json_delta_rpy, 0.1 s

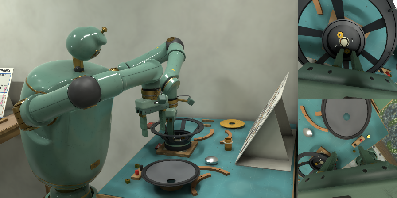R 453 -8 166, 0 0 -100, -39 -92 0, 68. L 418 188 74, 0 0 -100, 33 -94 0, 23. Base. Camera 1062 -1049 616, -49 83 -27, 87 49 -7

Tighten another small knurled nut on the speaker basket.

{"left": {"position": {"x": -0.2, "y": 0.0, "z": -2.2}, "rotation": {"roll": 0.0, "pitch": 0.0, "yaw": 10.6}}}
